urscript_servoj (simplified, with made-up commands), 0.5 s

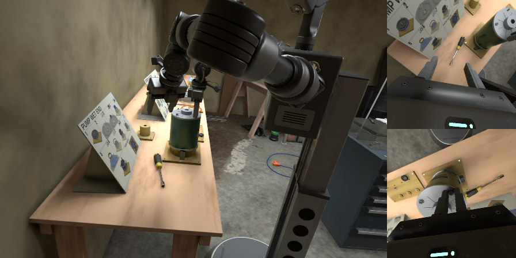R joints 127 -8 -130 112 -37 19 -164, 425 -8 219, 0 0 -100, -18 98 0, 16. L joints 124 62 -111 131 -59 5 -63, 476 284 318, 35 -35 -87, -71 -71 0, 65. Torso joints 847. Base. Camera 179 981 575, 23 -89 -39, -95 -29 10
right: servoj([2.2102, -0.1398, -2.2651, 1.9519, -0.6424, 0.3377, -2.8661])
right: rq_move(218)
left: servoj([2.1667, 1.0822, -1.9368, 2.2804, -1.0359, 0.0953, -1.0982])
left: rq_move(105)
set_torso([0.847])
set_base([0.000, 0.000, 0.0000])

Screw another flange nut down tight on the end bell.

right: servoj([2.2086, -0.1383, -2.2630, 1.9515, -0.6464, 0.3375, -2.8445])
right: rq_move(239)
set_base([0.000, 0.000, -0.0004])
